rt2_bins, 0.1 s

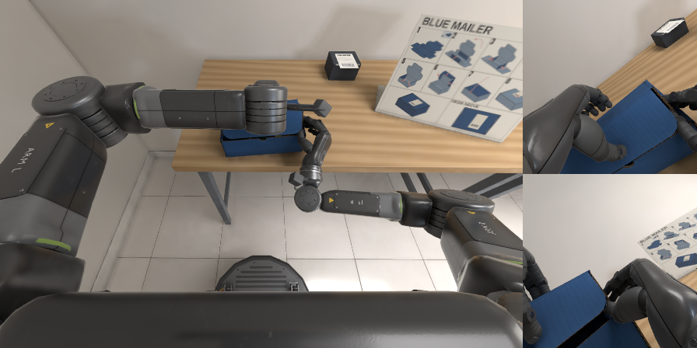R 503 -121 973, 92 39 2, 32 -77 55, 2, tips 13 37 124, 21 57 126, 4 52 123, -12 52 120, -27 53 110. L 505 -24 1009, 35 0 -93, -93 1 -35, 69, tips 14 -6 125, 21 -89 125, 4 -91 125, -13 -88 122, -27 -90 109. Base. Head 0 55. Camera 88 -1 1356, 53 0 -85, 0 -100 0

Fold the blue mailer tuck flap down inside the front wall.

0 128 128 128 128 128 128 255 128 128 128 128 128 128 128 128 128 128 128 128 128 128 128 129 128 128 128 125 129 77 128 128 128 128 128 128 128 128 128 128 128 128 128 128 128 128 128 128 128 128
